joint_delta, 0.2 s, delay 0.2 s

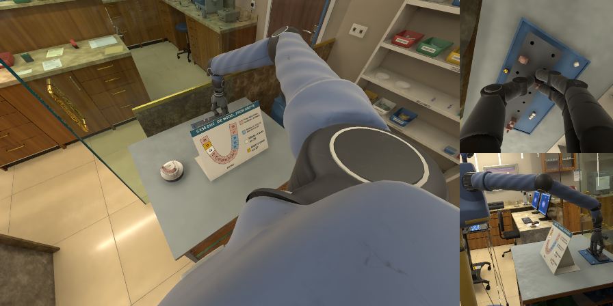R joints 85 52 -117 61 -61 12 -89, 822 -679 922, -1 1 -100, -98 -20 1, 4, tips 0 -15 176, 15 8 176, -15 15 178. Torso joints 923. Base. Head -45 52. Camera 111 -63 1732, 43 -43 -79, -71 -71 0

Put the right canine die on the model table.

R520505486515496503507496t500503499i500500500m500495498 B500500500
